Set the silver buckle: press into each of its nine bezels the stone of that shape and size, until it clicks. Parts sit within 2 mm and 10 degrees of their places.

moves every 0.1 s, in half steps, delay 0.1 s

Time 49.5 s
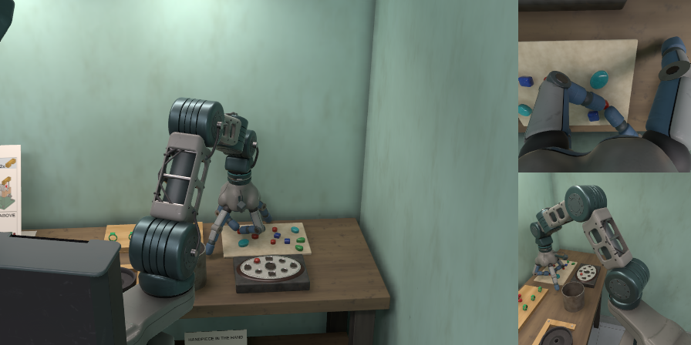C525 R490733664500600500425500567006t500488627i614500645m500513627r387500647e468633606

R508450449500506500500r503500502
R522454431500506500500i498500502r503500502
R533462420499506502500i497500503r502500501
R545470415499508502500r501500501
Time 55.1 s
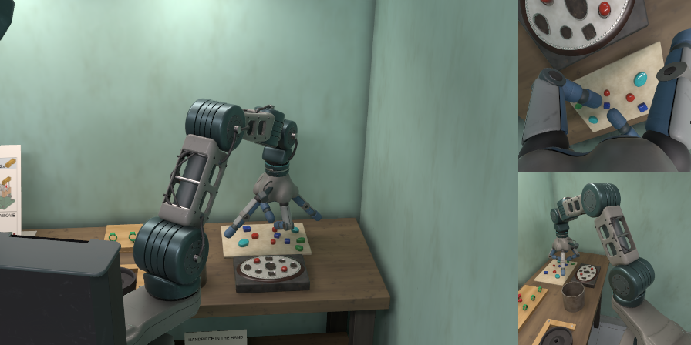C525 R511724656497600499460500591018t500482627i624500638m500518627r376500639e479633600

hold
hold
R500498500500500500500
hold
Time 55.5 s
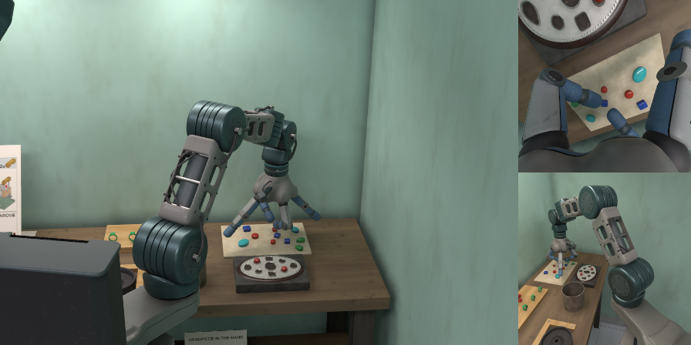C525 R511725657497600499460500591018t500482627i624500638m500518627r376500639e479633600

R500500500
R500502500
R500512500499498502500
R498524499498496503500
R498536499497494505500
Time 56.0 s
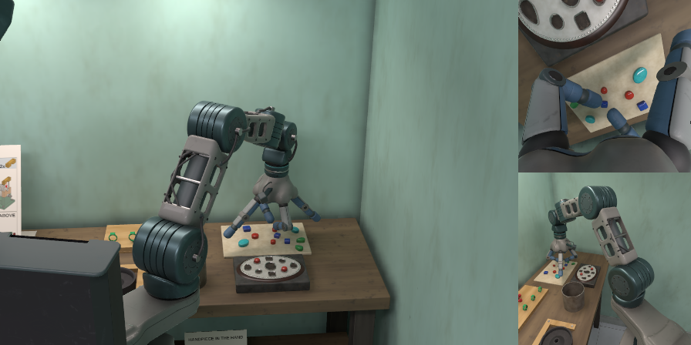C525 R511727657496600498458500591018t500482627i624500638m500518627r376500639e480634601

R500542500496492507500
R500542500
R501536498
R501526498
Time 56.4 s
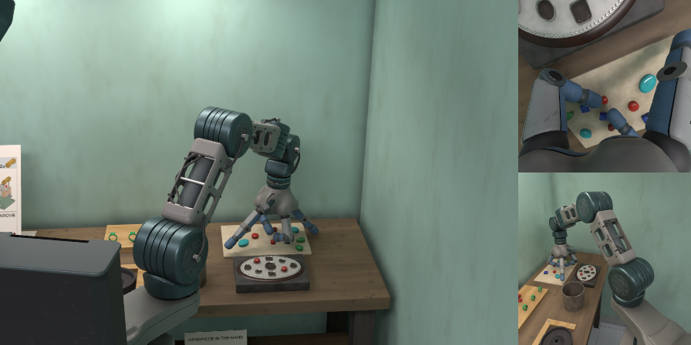C525 R511735657493600496455500589018t500482627i624500638m500518627r376500639e482638604

R498520499r499500499
hold
R500510500t500505500m500496500r503500503
hold
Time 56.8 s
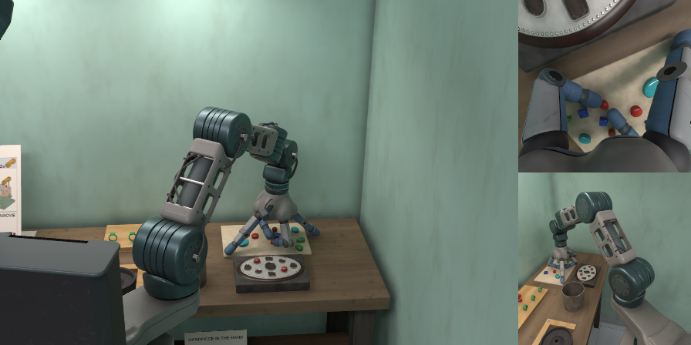C525 R511738657495600498455500589016t500483627i624500638m500518627r373500635e482638604

Rt500505500m500495500
Rt500505500m500495500
Rt500505500m500495500
Rt500500499m500500499
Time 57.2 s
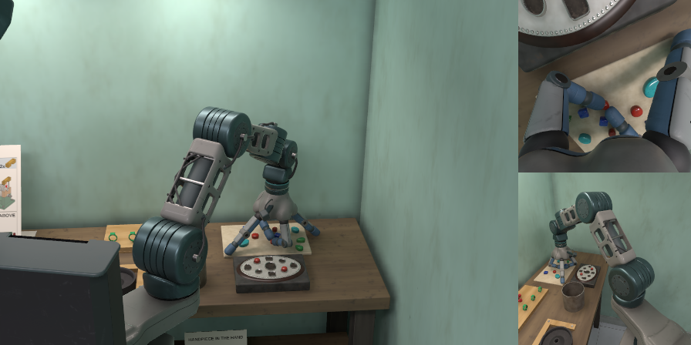C525 R511738657495600498455500589007t500488628i624500638m500514627r373500635e482638604

Rt500500498i498500502m500498497r506500505
R499508497i494500505r507500507
Rt500502499i493500506m500497498r506500506
Ri493500506
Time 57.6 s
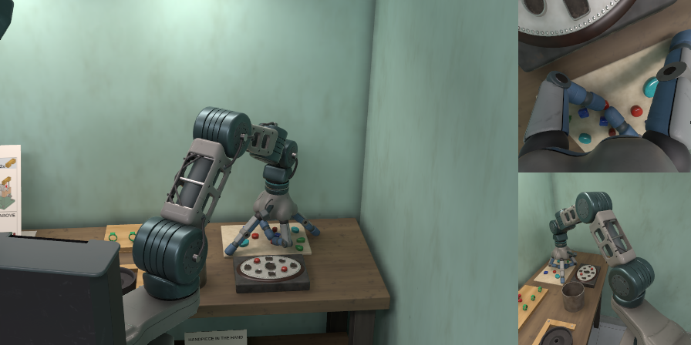C525 R511737657495600498455500589006t500488627i622500640m500513626r373500635e482638604

Rt500502499r507500507
Ri493500505
Ri493500505r507500507
R499506497
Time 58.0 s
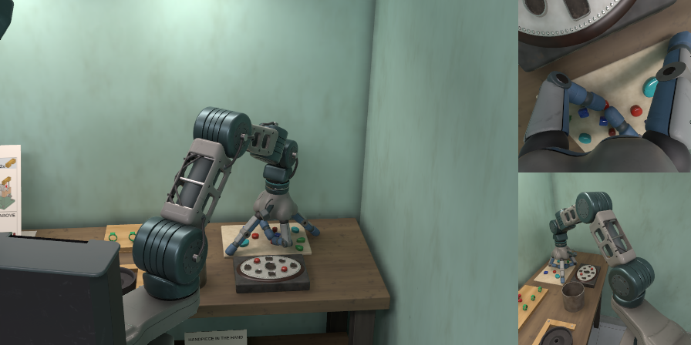C525 R511737657495600498455500589006t500488627i621500641m500513627r373500635e482638604

R499498497i493500505
R499486497t500501499i493500505
R499472494498504503500i493500505r507500507
R499460490499510502500r508500506
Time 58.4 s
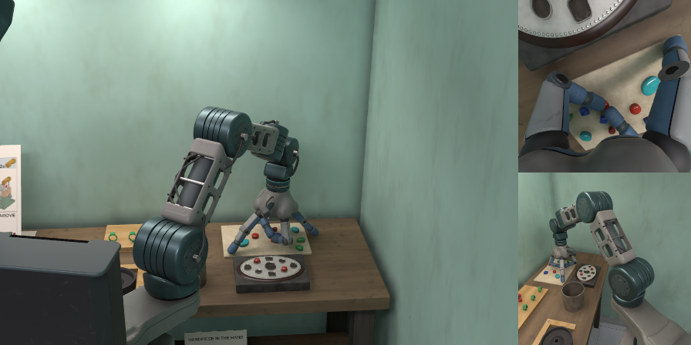C525 R511735657494600497455500589006t500488627i615500645m500513627r378500640e482638604

R499456478500520500500i497500503m500498499r506500505
R499460467500526500500i497500502r505500504
R498468454501532498500i496500503r506500504
R496474446501536498500i497500502r502500502
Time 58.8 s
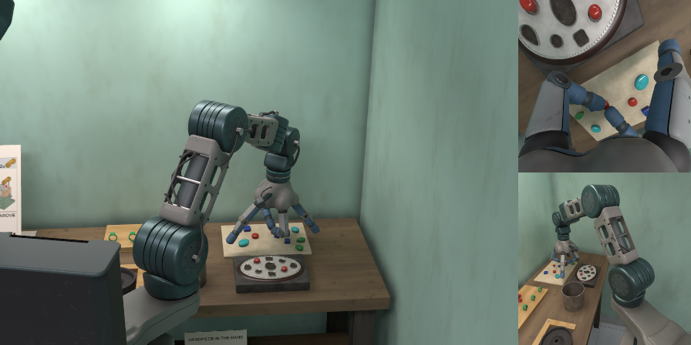C525 R511727652494600498470500595006t500488627i611500648m500513627r385500646e480633598

R493478439499538497500i499500501r501500501
R494482437499538497500r502500501
R492486436499538497500r499500499
R489490434498538499500
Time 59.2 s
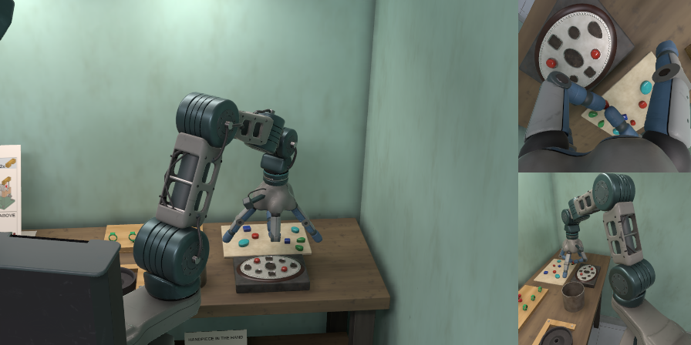C525 R509722639496600501498499600006t500488627i609500650m500513627r388500648e475625587

R486492435498538499500i501500499r501500500
R485496437499538497500
R483500440498538496500m500498498r503500502
R479504442497536498500
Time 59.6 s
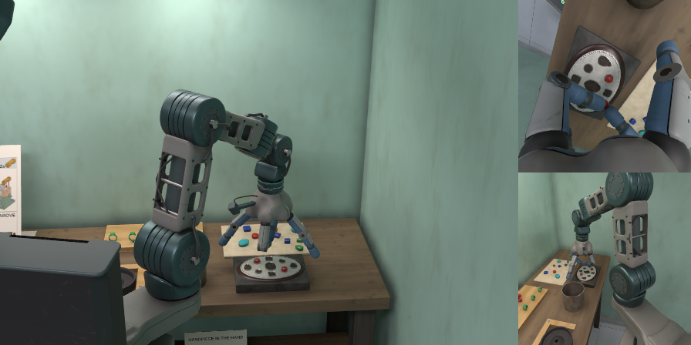C525 R506721623499600501530499595006t500488627i610500649m500513627r389500648e467619574

R477510453498532499500
R478516463498526499500
R486522477498518499500
R491524488498510499500
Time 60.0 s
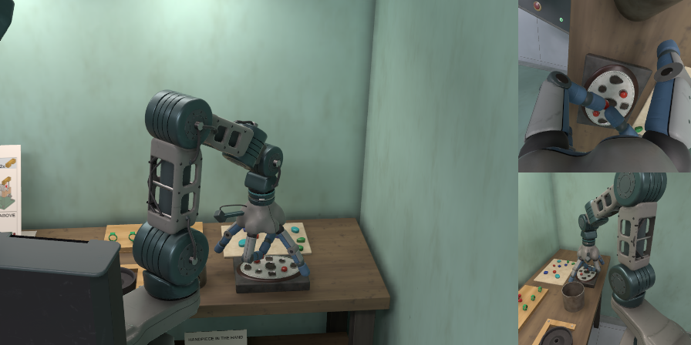C525 R502724615500600501548499588006t500488627i610500649m500513627r390500649e463618570

R494514494
R498504499500502500500
hold
hold
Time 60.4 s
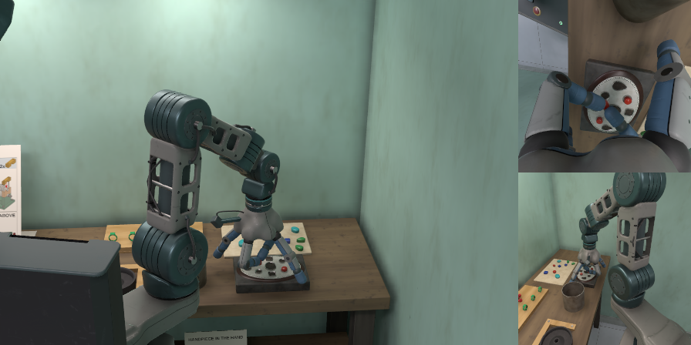C525 R501726614500600500550500586006t500488627i610500649m500513627r390500649e463618570

R500508500500508500500i501500500m500497497
R500516500500514500500t500503498i499500501m500494495r501500500
R500520500499514502500t500505496i496500503m500491492r504500503
R500518500499510502500r507500504
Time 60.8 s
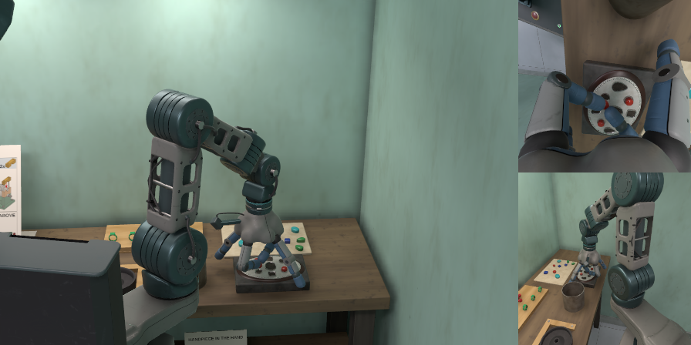C525 R501729614500600500557500582006t500488627i610500650m500513627r391500649e464619572

R500516500i495500503r507500504
R500514500i496500502
R500510500r506500503
R501510498i496500502r505500503
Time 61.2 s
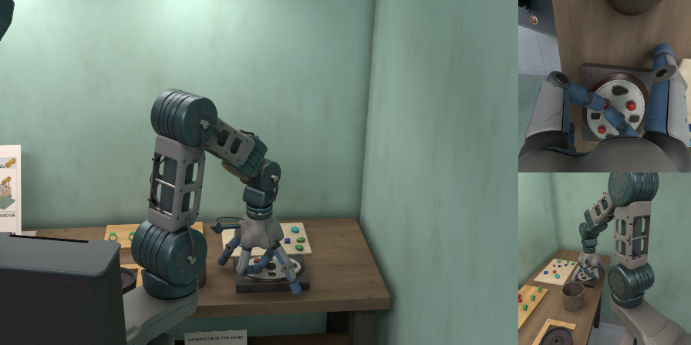C525 R501731615500600500558500581005t500488627i604500653m500513627r398500653e465619574

R499516497i495500502
R499518497
R499520497i495500502m500492495r502500500
R499522497
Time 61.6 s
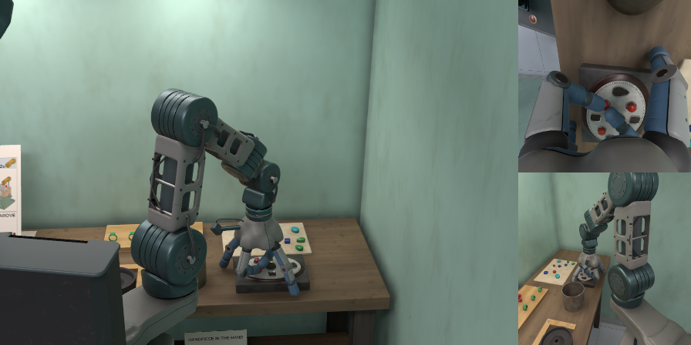C525 R501732615500600500558500581006t500488625i599500655m500513625r402500656e465619574

R499522497
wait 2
Rt500503499m500496498
R501518498t500500501m500500501
R501516498t500498500m500502500
